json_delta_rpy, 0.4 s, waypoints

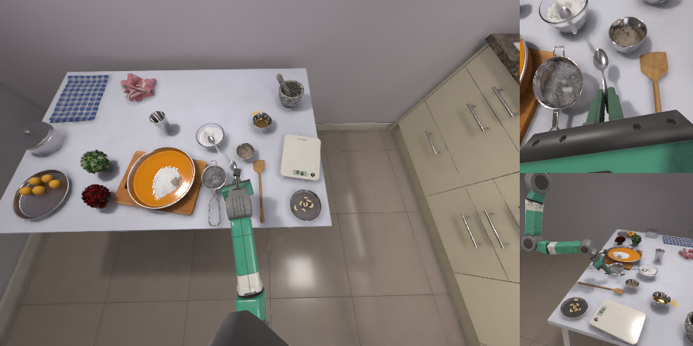R 378 255 58, 42 51 -75, 79 -61 3, 8. Camera 244 33 768, 29 22 -93, 60 -80 0

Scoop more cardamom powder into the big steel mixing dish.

{"arm": {"position": {"x": 1.9, "y": -2.7, "z": -38.9}, "rotation": {"roll": 2.9, "pitch": -2.2, "yaw": -1.1}, "grip": 0.05}}
